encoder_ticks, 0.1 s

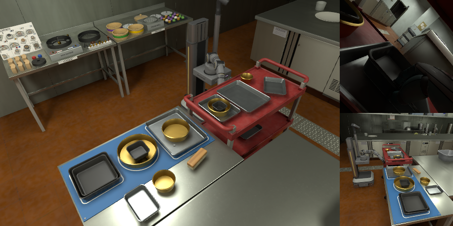R joints 29 70 -10 57 86 32 -100, 643 -281 562, 26 1 -97, 97 2 26, 0, tips 13 28 106, 18 38 98, 4 38 95. Torso joints 295. Base. Camera 1578 -1570 1990, -62 42 -66, 59 80 -5
2381,2844,1938,2701,3026,2411,913,0,13,28,106,18,38,98,4,38,95,295,0,0,2048

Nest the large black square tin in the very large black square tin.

2442,2785,2027,2797,3175,2415,689,0,15,61,92,15,24,87,5,29,87,295,0,0,2048
